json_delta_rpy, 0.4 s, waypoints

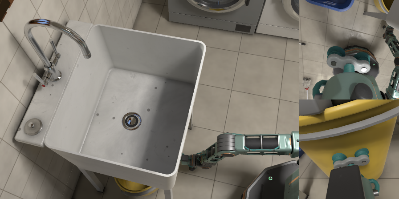R 683 -154 172, 98 17 2, 17 -98 2, 0. L 544 226 763, 0 0 -100, 0 -100 0, 40. Camera 507 353 1989, 19 -41 -89, -96 -26 -8

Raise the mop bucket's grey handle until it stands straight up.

{"right": {"position": {"x": -4.3, "y": -8.7, "z": -0.2}, "rotation": {"roll": -0.2, "pitch": 0.4, "yaw": -0.3}}, "left": {"position": {"x": 0.1, "y": 0.0, "z": -0.1}}}
